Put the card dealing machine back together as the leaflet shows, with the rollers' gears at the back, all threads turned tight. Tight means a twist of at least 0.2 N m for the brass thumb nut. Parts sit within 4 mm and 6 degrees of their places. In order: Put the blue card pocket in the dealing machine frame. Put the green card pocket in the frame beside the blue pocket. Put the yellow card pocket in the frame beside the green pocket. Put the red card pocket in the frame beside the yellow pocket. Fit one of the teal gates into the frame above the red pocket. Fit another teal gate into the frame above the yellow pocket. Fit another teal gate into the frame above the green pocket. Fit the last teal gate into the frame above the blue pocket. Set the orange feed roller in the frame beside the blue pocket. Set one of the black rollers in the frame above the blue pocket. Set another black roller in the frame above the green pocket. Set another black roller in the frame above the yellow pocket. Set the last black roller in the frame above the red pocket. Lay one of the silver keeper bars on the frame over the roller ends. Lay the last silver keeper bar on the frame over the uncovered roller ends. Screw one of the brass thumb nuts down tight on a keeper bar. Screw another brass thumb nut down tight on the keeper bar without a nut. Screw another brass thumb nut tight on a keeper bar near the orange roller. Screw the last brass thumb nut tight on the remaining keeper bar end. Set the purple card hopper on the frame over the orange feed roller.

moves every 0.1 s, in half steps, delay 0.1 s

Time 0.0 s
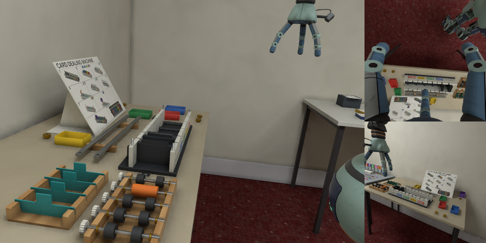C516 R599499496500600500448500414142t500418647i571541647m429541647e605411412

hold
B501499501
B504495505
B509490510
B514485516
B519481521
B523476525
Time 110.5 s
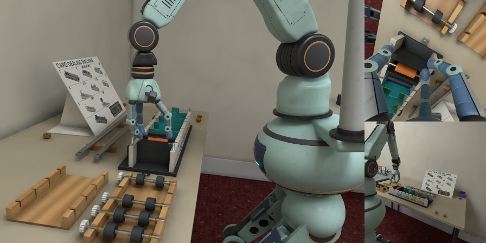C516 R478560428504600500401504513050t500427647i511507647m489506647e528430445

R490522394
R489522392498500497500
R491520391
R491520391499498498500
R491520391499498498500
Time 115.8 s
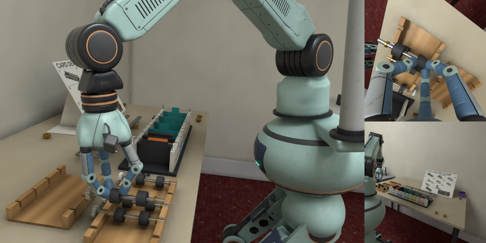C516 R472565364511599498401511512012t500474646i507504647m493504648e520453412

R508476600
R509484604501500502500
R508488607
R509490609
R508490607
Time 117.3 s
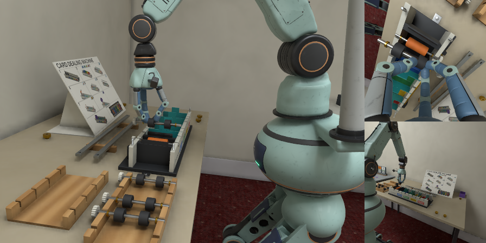C516 R479555453509600498401509513012t500474646i507504647m493504648e531427455

R504532560501500502500
R502534528
R500522507
hold
hold
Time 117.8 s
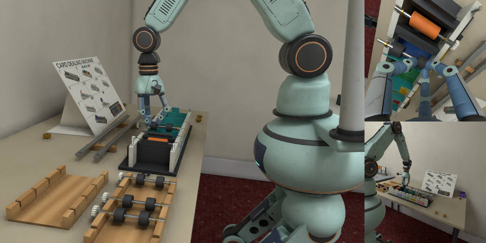C516 R480561464508600498401509513012t500474646i507504647m493504648e528430461

hold
hold
R500506500
R502514499501500502500
R502518499
R500518500
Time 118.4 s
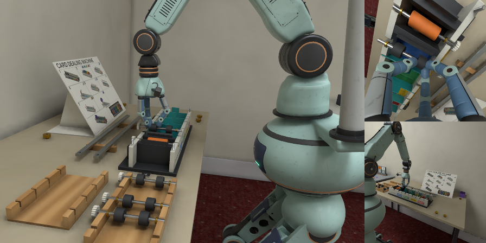C516 R480563464508600499401508513012t500474646i507504647m493504648e527431461

R500520500
R500520500
R500518500
R500516500
R500510500
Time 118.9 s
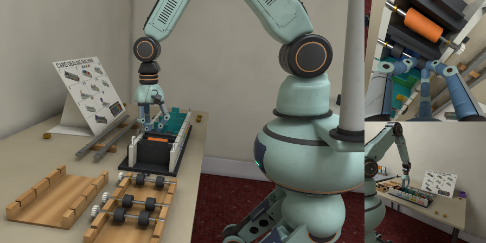C516 R480569464508600499401508513012t500474646i507504647m493504648e524433461

hold
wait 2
Rt500491500i506503500m494503500
Rt500488500
Rt500488500
Ri505503501m495503501
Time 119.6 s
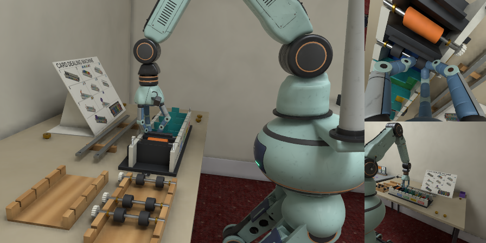C516 R480569464508600499401508513015t500471645i508504647m493504647e523434461

Rt500501500i502502500m499501500
Rt500505501i501501501m501500500
Ri500501502m502499500
Ri498499501
Ri498499501
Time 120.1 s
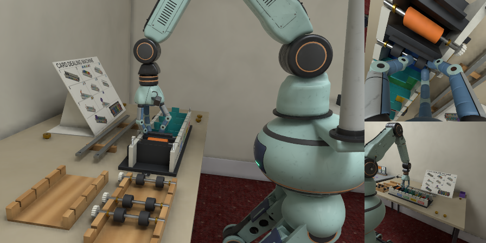C516 R480569464508600499401508513024t500466646i512507647m488507648e523434461

R500502500t500501500
Ri500500499
Rt500501499
R500498500t500502499
R500482500
R499464496t500499500i501500500
R499452477t500498501m499501499
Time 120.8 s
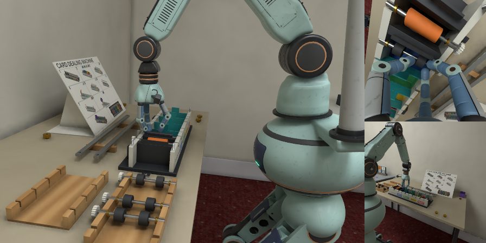C516 R480567464508600499401508513021t500469645i510506647m489506648e524433461

R497450456
R495462434t500498501i501501500
R493480416
R492496405499500498500
R493508402
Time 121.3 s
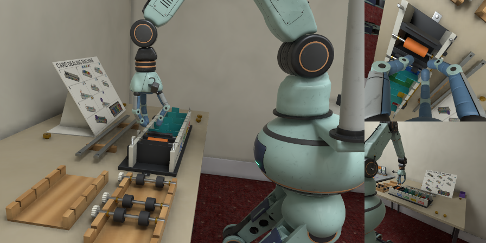C516 R479557450507600499401507513024t500466647i511507647m489507647e530428454

R492514400
R493516399
R492516397497500499500
R492518400
R492518397499498498500
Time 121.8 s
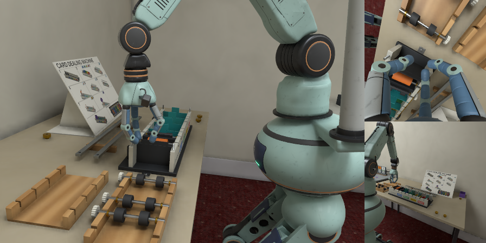C516 R477561420509600499401509513025t500466647i512507647m488507647e526433442

R492518397
R492516397499500498500
R492516397
R492518397497500499500
R492518400497500499500
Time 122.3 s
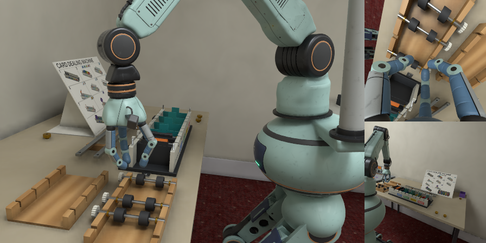C516 R475566392510599500401510513025t500466647i512507647m488507647e522441427

R492520405
R493524413499500498500
R495528438
R498526465
R499514488
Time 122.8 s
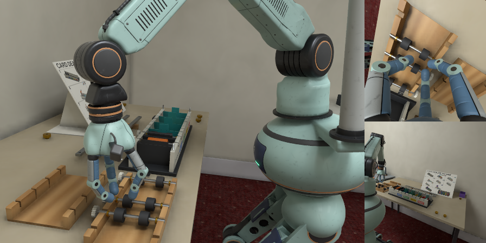C516 R473572371512599499401512513025t500466647i512507647m488507647e519454414

R501504497
hold
hold
R500506500
R501510502
R499516503
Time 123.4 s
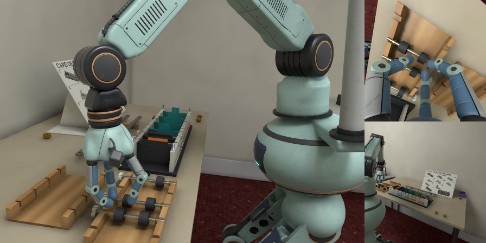C516 R473574370511599499401511513025t500466647i512507647m488507647e518455413

R498522501
R500524500
R500520500
R500510500
R500504500
